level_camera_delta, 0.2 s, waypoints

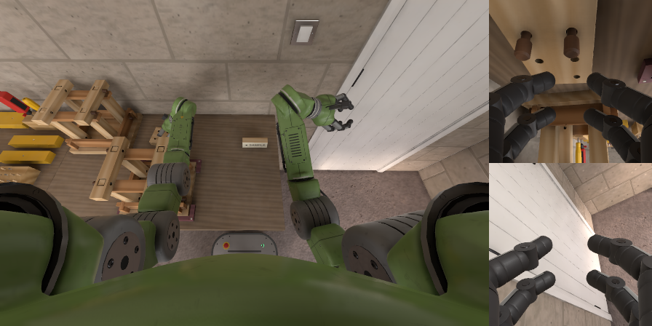R 338 466 416, 88 43 22, -3 50 -87, 30, tips 18 -23 147, 18 23 146, -18 23 147, -18 -23 146. L -384 711 530, -62 77 16, -26 -1 -96, 27, tips 19 21 146, 18 -21 146, -18 -22 147, -18 21 146. Base. Head 0 63. Camera 816, 0 89 45, 100 0 0

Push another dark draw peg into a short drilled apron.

R500500499500500500501t500500501i500500500m500500500r500501500 L500502500501500501500i500500500m500500500r500500500 B500500500
